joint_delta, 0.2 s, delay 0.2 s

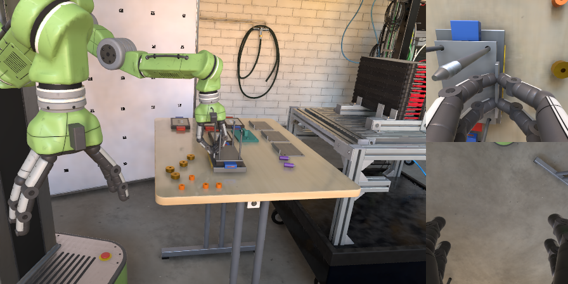R joints 34 -20 74 56 125 141 39, 411 -423 840, 0 0 -100, 61 79 0, 126, tips 18 -74 147, 18 74 147, -18 74 147, -18 -74 147. L joints -12 -8 60 42 31 -107 63, 539 113 749, 11 3 -99, -95 -29 -12, 0, tips 19 6 147, 18 -7 146, -18 -7 147, -18 7 146. Torso joints 667. Base. Camera 678 -811 1099, -14 93 -33, 98 17 5

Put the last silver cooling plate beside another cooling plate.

L499475563512528438535500t500475485i500534478m500534477r500468479 B500500500
